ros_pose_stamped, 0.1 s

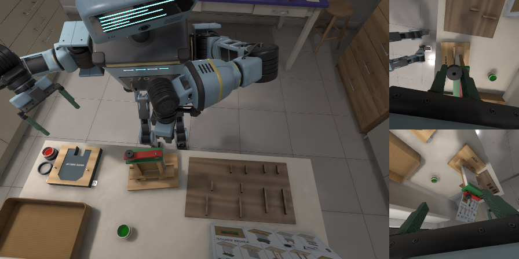R 396 -254 387, 34 44 -83, -80 60 -1, 110. L 451 83 328, 0 0 -100, 97 -23 0, 28. Base. Camera 814 127 973, -51 5 -86, 8 100 1
right_pose: {position: {x: 0.3963, y: -0.2541, z: 0.3873}, orientation: {x: -0.430, y: 0.855, z: 0.125, w: 0.262}}
right_gripper: {position: 0.1100}
left_pose: {position: {x: 0.4515, y: 0.0826, z: 0.3275}, orientation: {x: -0.784, y: -0.621, z: 0.002, w: 0.000}}
left_gripper: {position: 0.0279}
base: {forward: 0.0000, left: 0.0000, turn_left: 0.000}

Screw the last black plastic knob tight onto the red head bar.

right_pose: {position: {x: 0.3967, y: -0.2554, z: 0.3867}, orientation: {x: -0.430, y: 0.855, z: 0.126, w: 0.262}}
left_pose: {position: {x: 0.4709, y: 0.0444, z: 0.3175}, orientation: {x: -0.733, y: -0.680, z: -0.001, w: 0.003}}
left_gripper: {position: 0.0190}
base: {forward: 0.0000, left: 0.0001, turn_left: 0.000}
